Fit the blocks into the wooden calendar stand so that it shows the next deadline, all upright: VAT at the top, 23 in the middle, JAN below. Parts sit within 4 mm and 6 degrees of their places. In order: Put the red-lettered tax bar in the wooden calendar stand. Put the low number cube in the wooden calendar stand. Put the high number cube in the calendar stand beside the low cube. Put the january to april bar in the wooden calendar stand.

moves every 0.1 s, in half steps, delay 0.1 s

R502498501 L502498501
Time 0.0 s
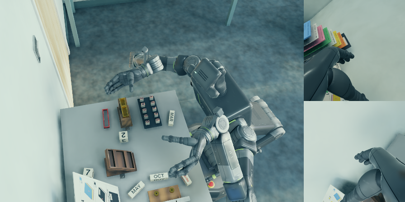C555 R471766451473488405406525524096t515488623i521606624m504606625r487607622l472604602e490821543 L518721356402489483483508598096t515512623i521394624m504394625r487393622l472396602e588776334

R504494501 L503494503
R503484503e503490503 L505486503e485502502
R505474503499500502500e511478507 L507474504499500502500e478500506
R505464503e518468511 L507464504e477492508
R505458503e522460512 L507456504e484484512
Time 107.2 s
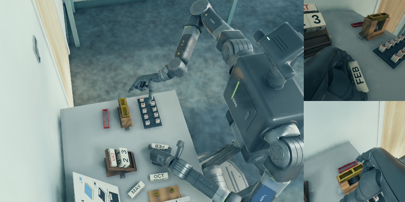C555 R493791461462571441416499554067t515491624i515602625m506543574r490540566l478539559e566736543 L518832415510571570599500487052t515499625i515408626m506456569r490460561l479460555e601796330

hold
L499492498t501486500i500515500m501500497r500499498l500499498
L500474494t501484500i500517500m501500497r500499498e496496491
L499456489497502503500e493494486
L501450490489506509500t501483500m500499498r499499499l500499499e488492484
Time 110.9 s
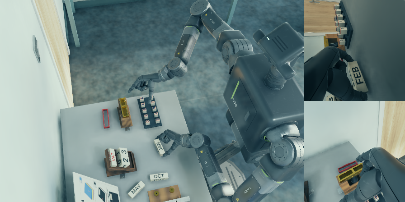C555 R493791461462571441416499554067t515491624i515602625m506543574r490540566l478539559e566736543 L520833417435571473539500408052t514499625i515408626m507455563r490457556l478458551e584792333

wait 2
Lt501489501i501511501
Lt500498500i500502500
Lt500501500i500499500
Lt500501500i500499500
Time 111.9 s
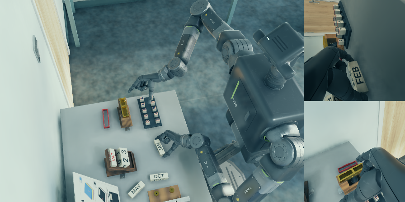C555 R493791461462571441416499554067t515491624i515602625m506543574r490540566l478539559e566736543 L520833417435571473539501408060t514504625i515403625m507455563r490457556l478459552e584792332

Lt501506499i500494499m500502507r500501504l500501503
Lm500500506r500503504l501501505
Lm500500505r500503504
Lr500501504l501501504
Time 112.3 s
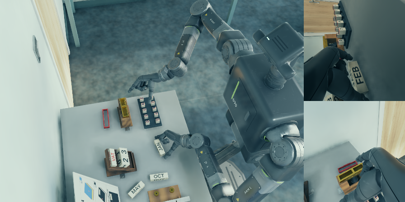C555 R493791461462571441416499554067t515491624i515602625m506543574r490540566l478539559e566736543 L520833417435571473539501408068t515509624i515397624m507457572r490460562l479460557e584792332

L502496501r500499503l500500502
L508484502r500500502
L515466506501500498500r500500502l500500501
L521446506502500492500
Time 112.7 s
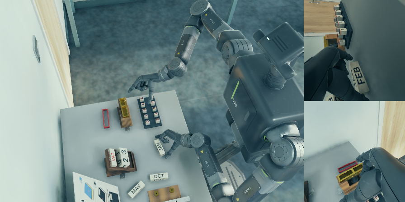C555 R493791461462571441416499554067t515491624i515602625m506543574r490540566l478539559e566736543 L522830417435571473539500408068t515510624i515397624m507457574r490460565l478461559e584792333

L517440505506500487500
L504446499508500477500
L491462494512500472500
L484472491512500472500
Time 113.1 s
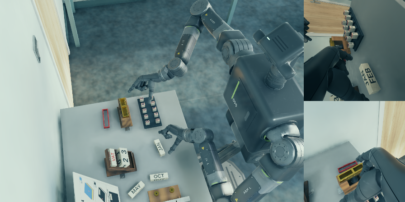C555 R493791461462571441416499554067t515491624i515602625m506543574r490540566l478539559e566736543 L524821418444580477539500408068t515510624i515397624m507457574r490460566l478461560e580790332

L486480492511500474500e466476489
L487482494508502479500
L491486494507502483500
L495490497506500487500
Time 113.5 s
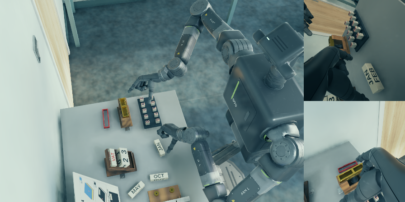C555 R493791461462571441416499554067t515491624i515602625m506543574r490540566l478539559e566736543 L522818417456588482538500407068t515510624i515397624m507457574r490460566l478461560e575786330

L497492497505500489500
L497494497
hold
hold
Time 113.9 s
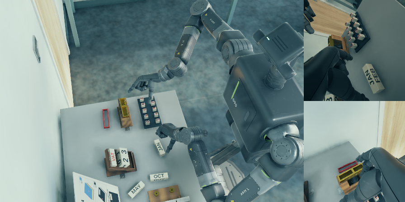C555 R493791461462571441416499554067t515491624i515602625m506543574r490540566l478539559e566736543 L521817417461591484538500407068t515510624i515397624m507457574r490460566l478461560e573785329

hold
L497518497
L491538495
L488552492499498502500
L488548492
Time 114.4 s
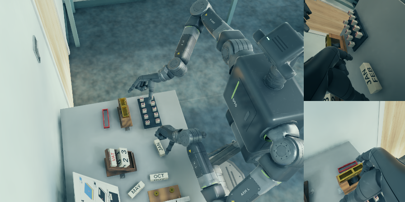C555 R493791461462571441416499554067t515491624i515602625m506543574r490540566l478539559e566736543 L520823416461591484538500408068t515510624i515397624m507457574r490460566l478461560e575786329

L491540494
L491530494
L495522497
L495518497
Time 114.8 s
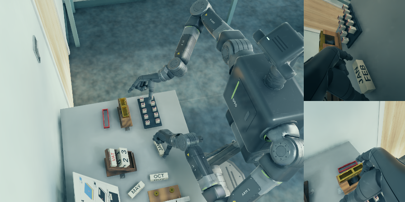C555 R493791461462571441416499554067t515491624i515602625m506543574r490540566l478539559e566736543 L518829416460590483538500408068t515510624i515397624m507457574r490460566l478461560e576787329

hold
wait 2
Lt500495501i500503501
Lt500489501i500508501
Lt500486501i500512501
